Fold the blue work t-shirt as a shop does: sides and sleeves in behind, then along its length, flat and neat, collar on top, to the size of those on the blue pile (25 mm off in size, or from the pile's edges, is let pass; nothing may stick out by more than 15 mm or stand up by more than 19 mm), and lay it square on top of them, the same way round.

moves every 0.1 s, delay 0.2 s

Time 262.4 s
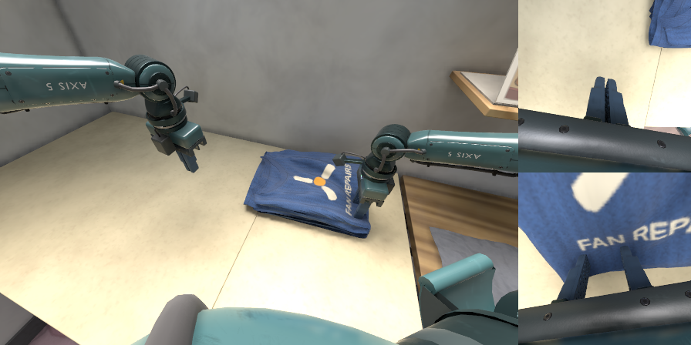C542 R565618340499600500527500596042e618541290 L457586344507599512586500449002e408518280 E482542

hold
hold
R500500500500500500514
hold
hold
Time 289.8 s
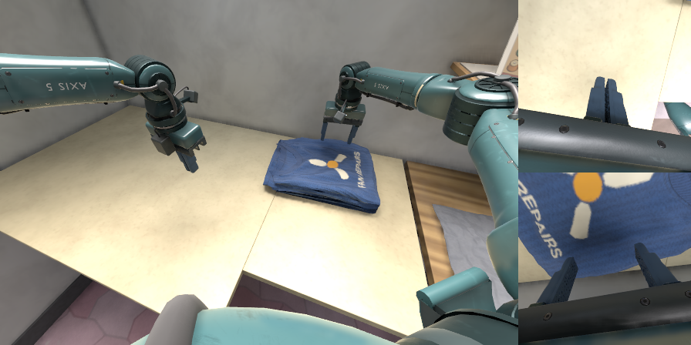C542 R562601401503599512404500527072e582539322 L457586344507599512586500449002e407518280 E482542

R505500512503499499500
R504500512503500500474
R504500512503500500500
R504501511502500499480
R504501510502499499500
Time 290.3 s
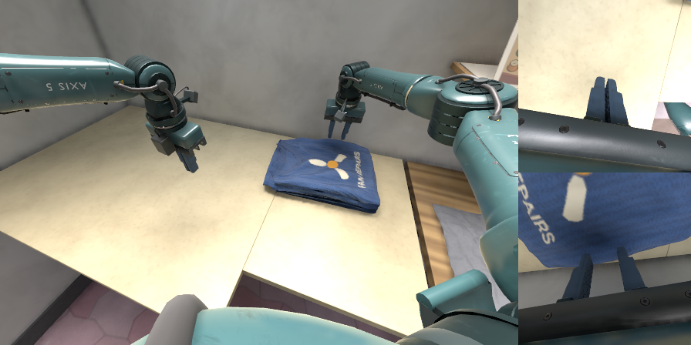C542 R564602407504598517403500526029e578540324 L457586344507599512586500449002e408518280 E482542

R504501509502499499495
R503500507
R501500504501500500500
R500501502
R501503501
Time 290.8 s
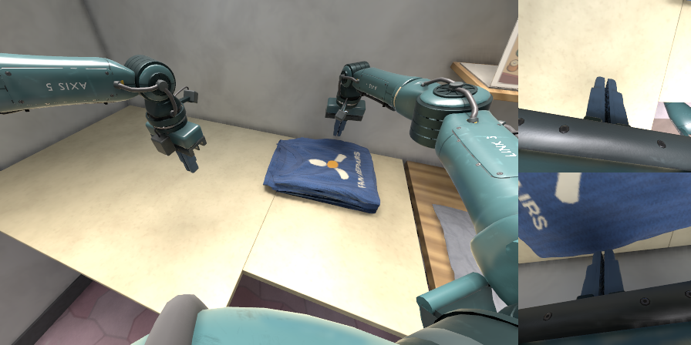C542 R566602412505598521403500525003e572542326 L457586344507599512586500449002e407518280 E482542

R500506500
R500508500
R500510500
R500512500
R500513500
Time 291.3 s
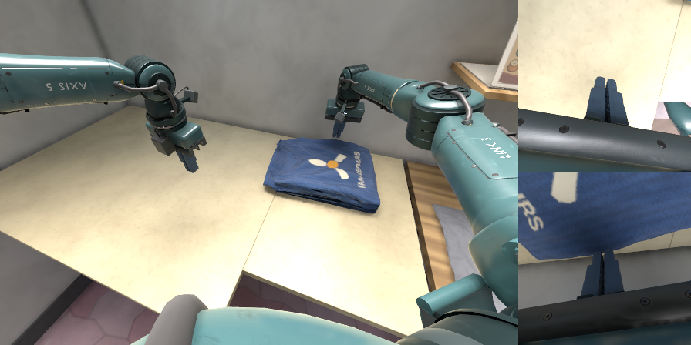C542 R566604412505598521403500525003e571544326 L457586344507599512586500449002e408518280 E482542

R500512500
R500512500
R500512500
R500511500
R500509500
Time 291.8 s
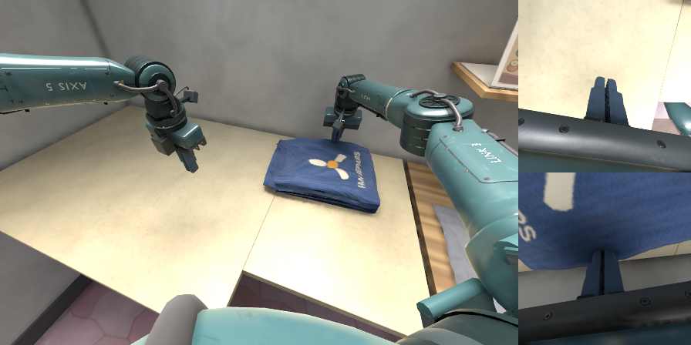C542 R566611412505598521403500525003e570547326 L457586344507599512586500449002e407518280 E482542

R500507500
R500504500500500500515
R500502500
hold
R500501500
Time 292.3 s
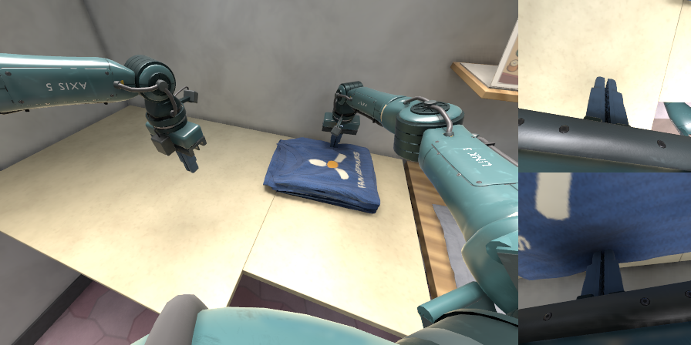C542 R566615412505598521403500525003e569550326 L457586344507599512586500449002e407518280 E482542

R500501500500500500515
hold
hold
hold
R500500500500500500515
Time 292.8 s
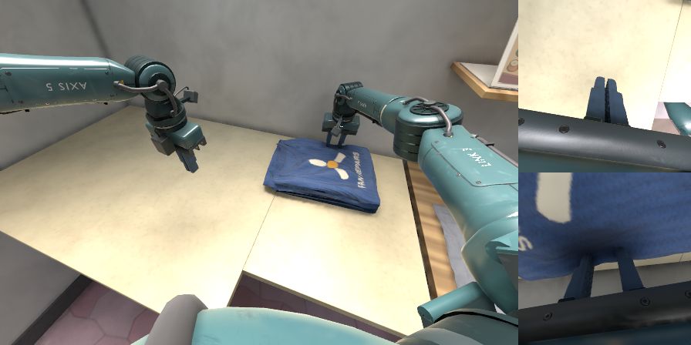C542 R566615412505598521403500525032e568550326 L457586344507599512586500449002e407518280 E482542

hold
hold
hold
R500501500500500500515
hold
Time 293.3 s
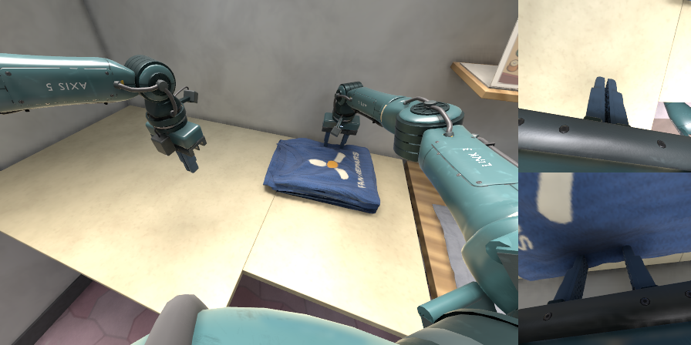C542 R566615412505598521403500525047e569550326 L457586344507599512586500449002e408518280 E482542

hold
hold
R500500500500500500515
hold
hold
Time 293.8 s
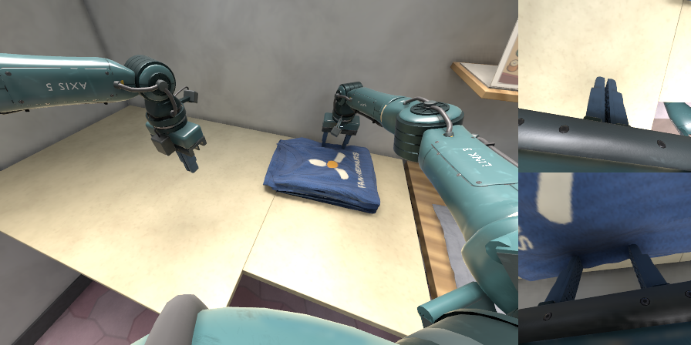C542 R566615412505598521403500525062e569550326 L457586344507599512586500449002e408518280 E482542

hold
R500500500500500500515
hold
hold
hold
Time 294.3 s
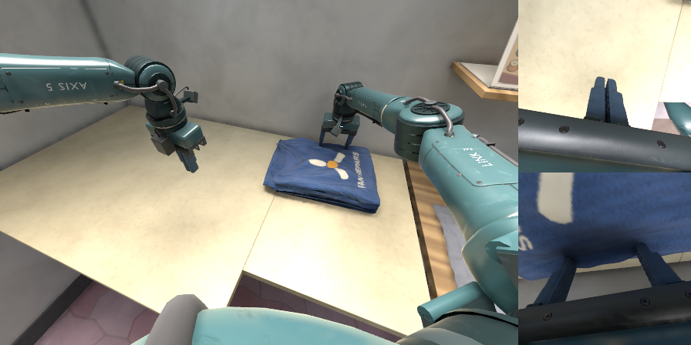C542 R566615412505598521403500525086e569550326 L457586344507599512586500449002e408518280 E482542

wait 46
R501501500500500500514
hold
hold
hold
hold
hold
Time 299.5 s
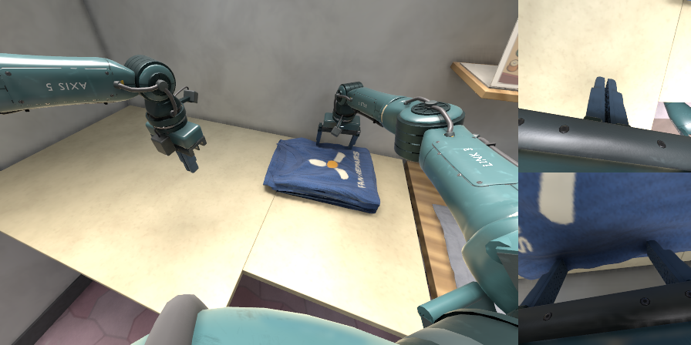C542 R566615412505598522403500525106e569550326 L457586344507599512586500449002e407518280 E482542

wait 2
R500500500
R500497500
R500494500
R500489500
R500485500
R500481500
R499479500
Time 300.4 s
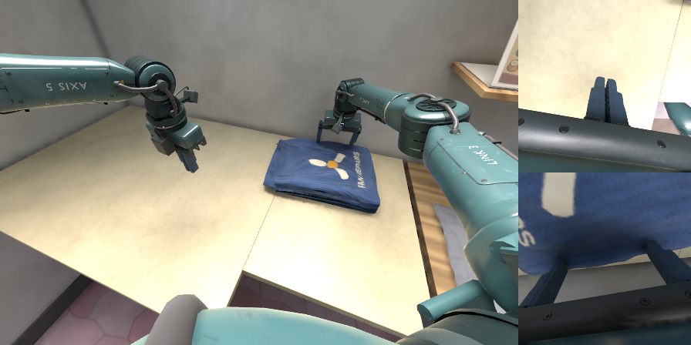C542 R566612412505598521403500525106e570548326 L457586344507599512586500449002e407518280 E482542

R500483500
R500489500
R500493500
R500493500
hold
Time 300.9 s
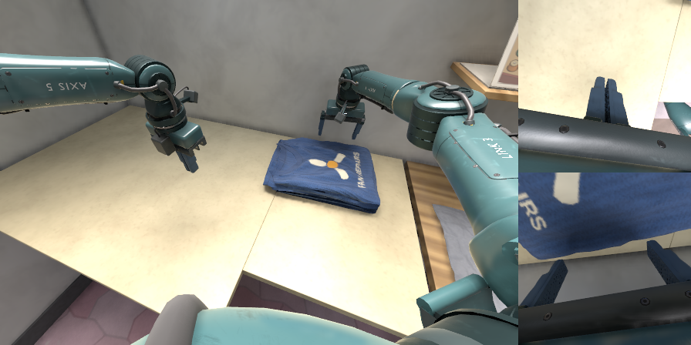C542 R566604412505598521403500525106e572543326 L457586344507599512586500449002e407518280 E482542

hold
hold
R499500499
R499500497500500500494
R498500495499499500500
R497500491499498500490
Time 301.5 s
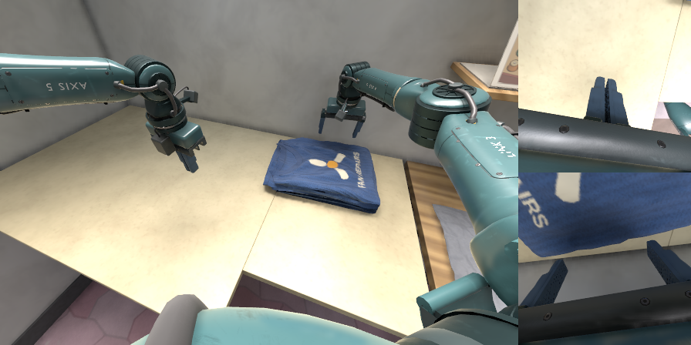C542 R566602412505598521403500525106e573542326 L457586344507599512586500449002e407518280 E482542

R496500487498497500500
R495500484498497500489
R493500482498496500500e518492493
R493500480497495500487e518491490
R493500479497495501500
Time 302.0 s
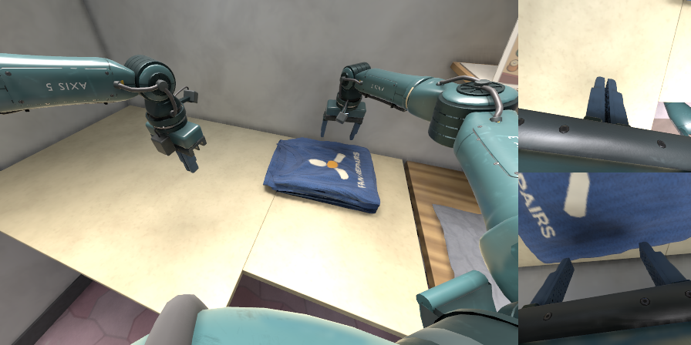C542 R564602407505598519402500522083e580540323 L457586344507599512586500449002e407518280 E482542

R494500478497496501488
R494500478497496500500
R493500479497495500488
R492500479497495501500
R493500479497496501488
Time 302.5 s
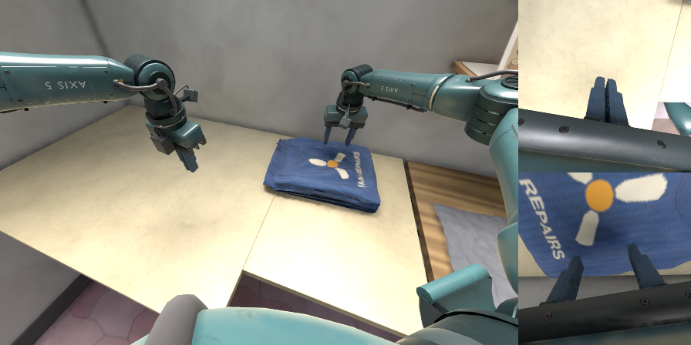C542 R561601395503599515401501513060e589537318 L457586344507599512586500449002e407518280 E482542

R493500479497496500500
R493500479497495500488
R493500479497495500500
R493500479497495501487
R493500479497496501500
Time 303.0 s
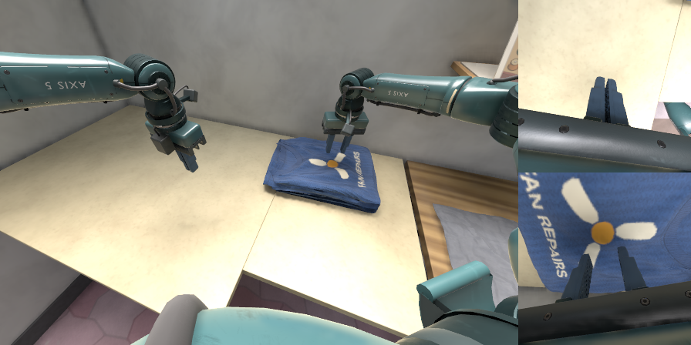C542 R557602384502599510400501504030e595536314 L457586344507599512586500449002e408518280 E482542

R493500479497496500490
R494500481498496500500
R495500483498496500500
R496500486498497500500
R496500489498498501500
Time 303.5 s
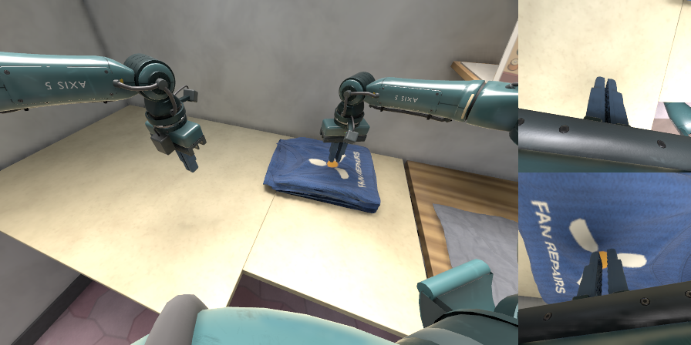C542 R554602373501600506400501496009e600536311 L457586344507599512586500449002e408518280 E482542

R497500493499498501500
R499500496499499500503
R500501498499500500503
R499503499500500500497
R500507500
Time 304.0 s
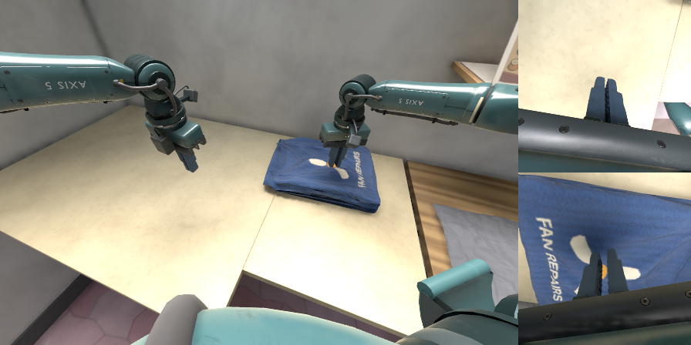C542 R552601368500600504400500492010e602536310 L457586344507599512586500449002e407518280 E482542

R500509500e499500501
R500511500e498500502
R500512500
R500514500
R500514500
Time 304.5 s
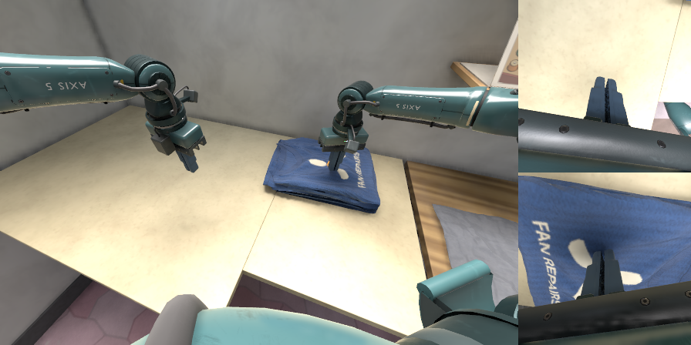C542 R552605368500600504400500492003e601537310 L457586344507599512586500449002e407518280 E482542

R500513500
R500513500
R500512500
R500510500
R500507500
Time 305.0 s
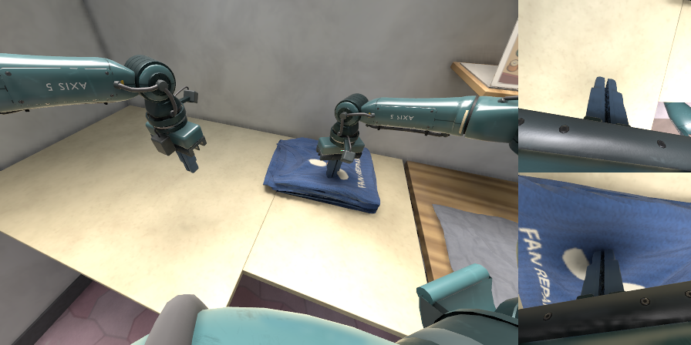C542 R552613368500600504400500492003e601539311 L457586344507599512586500449002e407518280 E482542

R500505500500500500515
hold
hold
hold
R500500500500500500515
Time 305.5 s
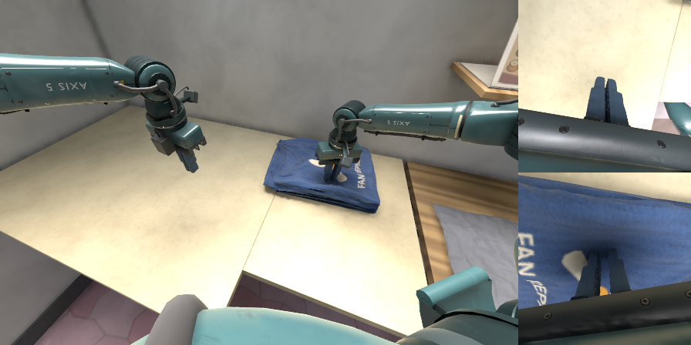C542 R552616368500600504400500492017e600540311 L457586344507599512586500449002e408518280 E482542

hold
hold
hold
R500501500500500500515
hold
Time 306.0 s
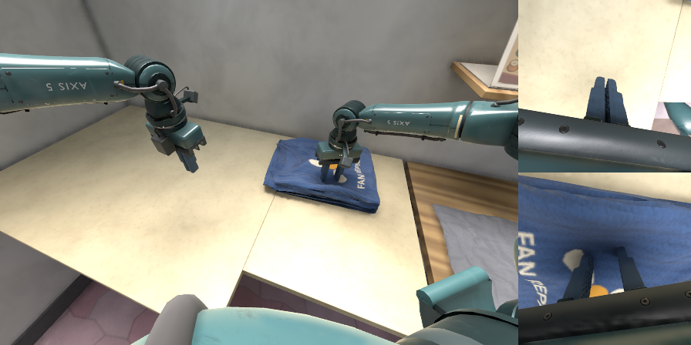C542 R552616368500600504400500492033e600540311 L457586344507599512586500449002e407518280 E482542

hold
hold
R500500500500500500515
hold
hold
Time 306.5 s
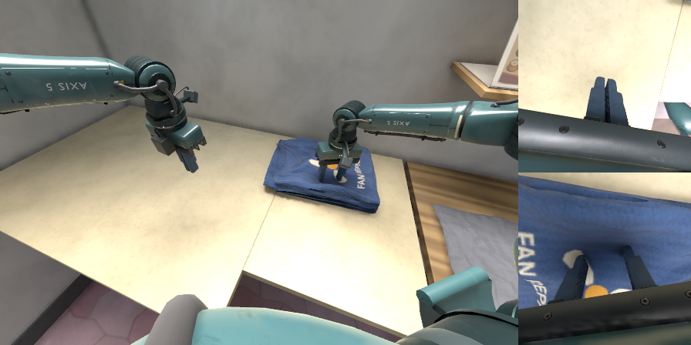C542 R552616368500600504400500492047e600540311 L457586344507599512586500449002e408518280 E482542

hold
R500501500500500500515
hold
hold
R500500500
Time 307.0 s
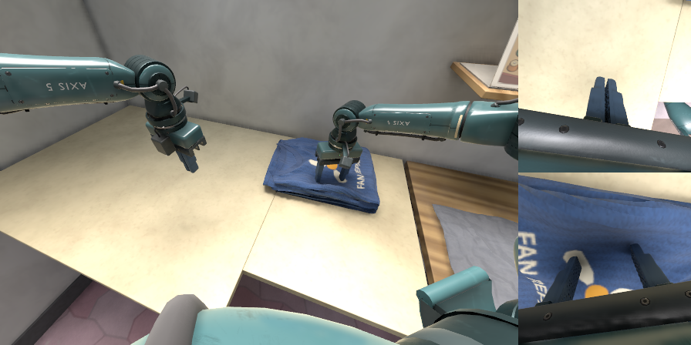C542 R552616368500600504400500492071e600540311 L457586344507599512586500449002e407518280 E482542

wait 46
R500501500500500500515
hold
hold
hold
R500500500500500500514
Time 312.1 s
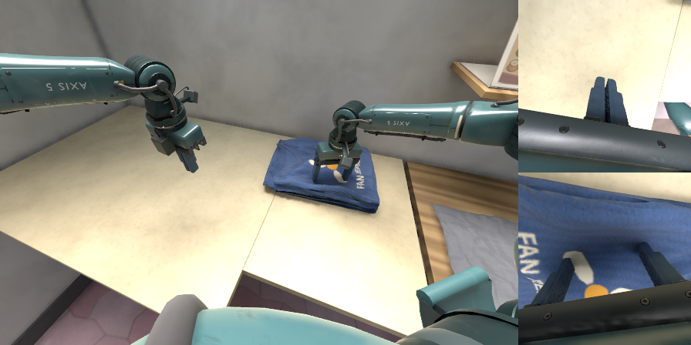C542 R552616368500600504400500492090e600540311 L457586344507599512586500449002e408518280 E482542

hold
hold
hold
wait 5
R500498500
R500494500
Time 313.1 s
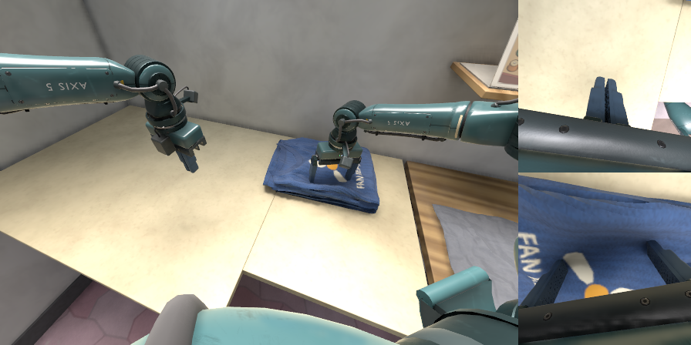C542 R552616368500600504400500492106e600540311 L457586344507599512586500449002e407518280 E482542

R500489500
R500485501
R500481501
R500479500
R500481500
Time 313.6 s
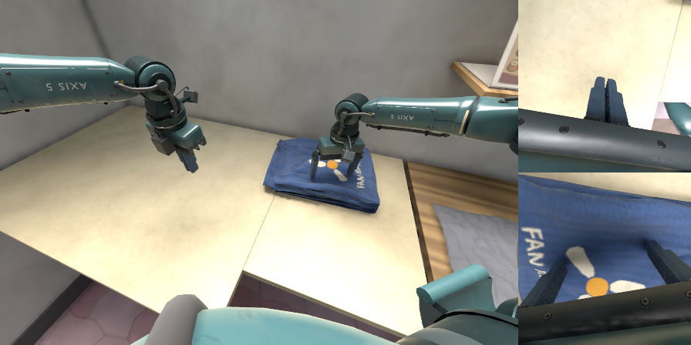C542 R552611368500600504400500492106e601539311 L457586344507599512586500449002e407518280 E482542

R500485500
R500490500
R500493500
R500496500
hold
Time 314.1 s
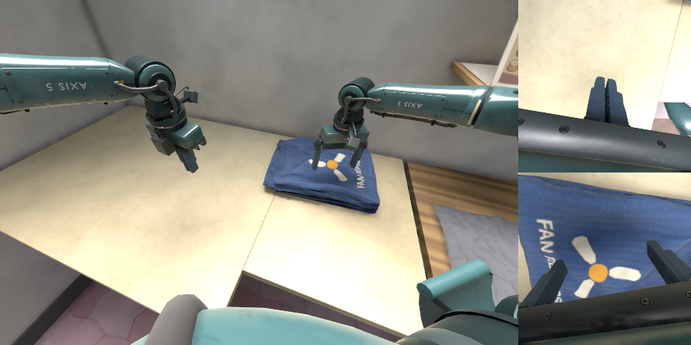C542 R552603368500600504400500492106e602536310 L457586344507599512586500449002e407518280 E482542

hold
R500500499500501500496
R499500498500502500483
R498500495499503500500
R498500493499505500477e501497499
R497500491499506500500e502497498
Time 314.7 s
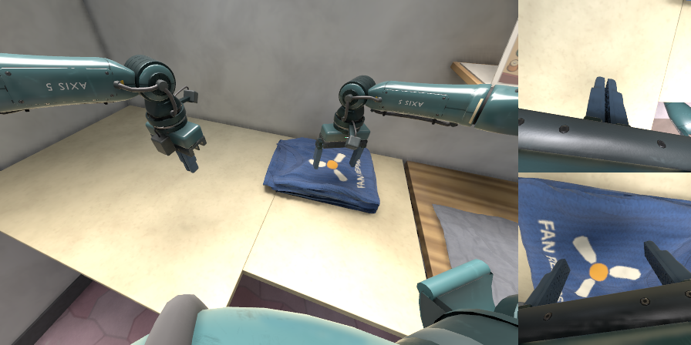C542 R552602367500600504400500493094e602536309 L457586344507599512586500449002e407518280 E482542

R497500490499507500475e503499497
R497501490499508500500e503500497
R496500490500507500475e503499497
R496500490500507500500
R497500489499507501474
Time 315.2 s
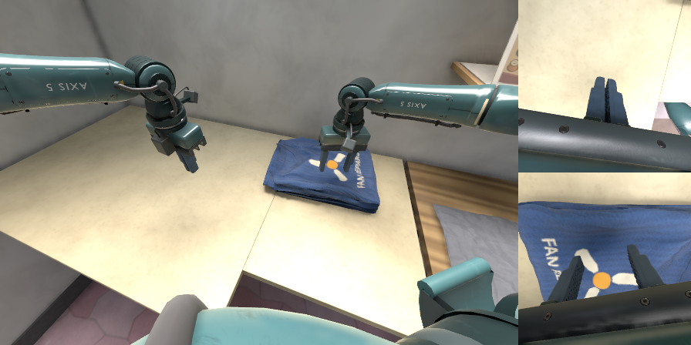C542 R551602363500600502400500505055e603535308 L457586344507599512586500449002e407518280 E482542

R497500489499508501500
R497500490499508500480
R497500491499506500500
R497500492499505500495
R498500494499504500500
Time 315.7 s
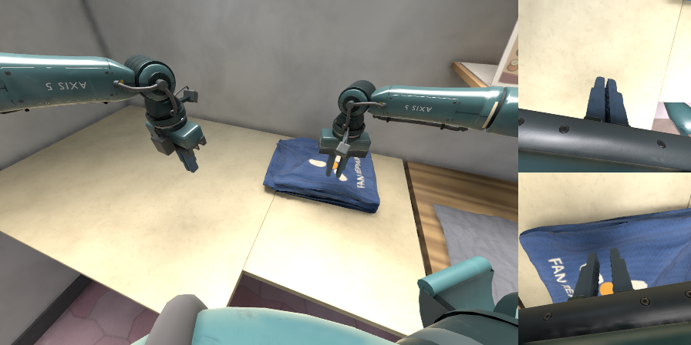C542 R549602357500600501402500519012e605535307 L457586344507599512586500449002e407518280 E482542

R499501497
R499502498500501500500
R500503499
R500506500
R500509500
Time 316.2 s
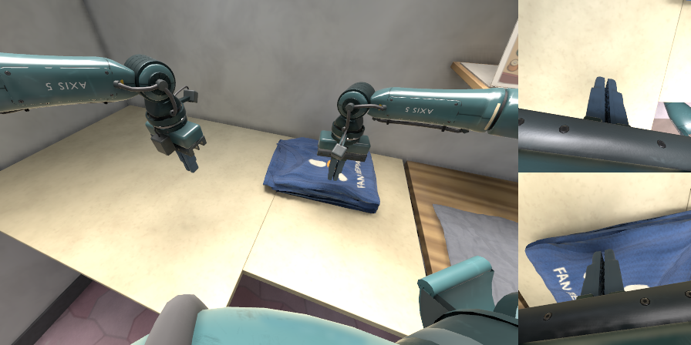C542 R548602354500600500403500525003e605535306 L457586344507599512586500449002e407518280 E482542

R500511500
R500512500
R500513500
R500513500
R500513500
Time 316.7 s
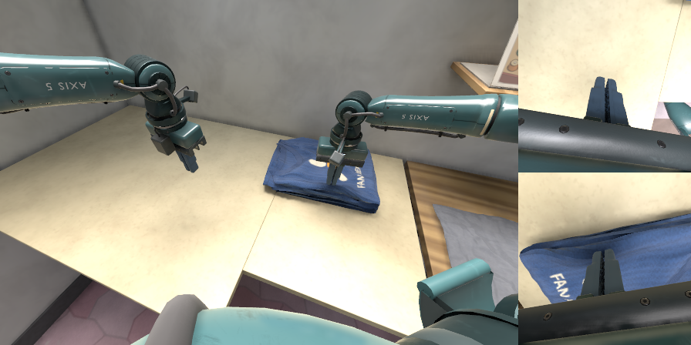C542 R548607354500600500403500525003e605537307 L457586344507599512586500449002e407518280 E482542

R500513500
R500511500
R500510500
R500507500
R500504500500500500515
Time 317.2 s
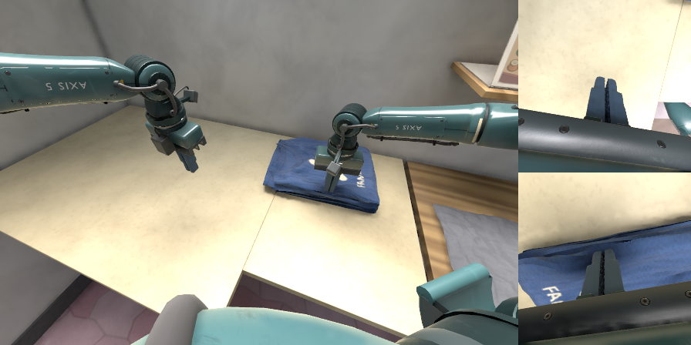C542 R548614354500600500403500525003e604539308 L457586344507599512586500449002e407518280 E482542

R500502500
hold
hold
R500500500500500500515
hold
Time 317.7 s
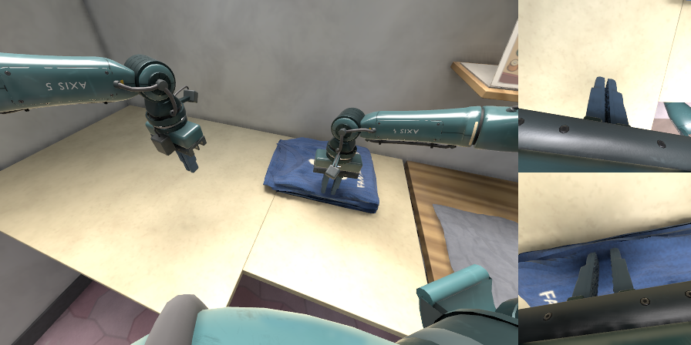C542 R548616354500600500403500525018e604540308 L457586344507599512586500449002e407518280 E482542

hold
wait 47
R500501500500500500514
hold
hold
hold
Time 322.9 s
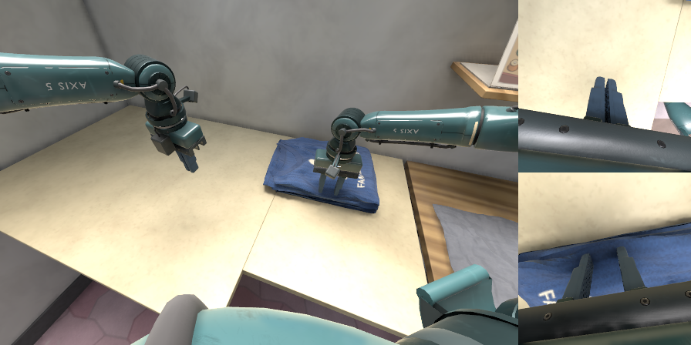C542 R548616354500600500403500525033e604540308 L457586344507599512586500449002e407518280 E482542

R500500500500500500515
hold
hold
hold
R500500500500500500515
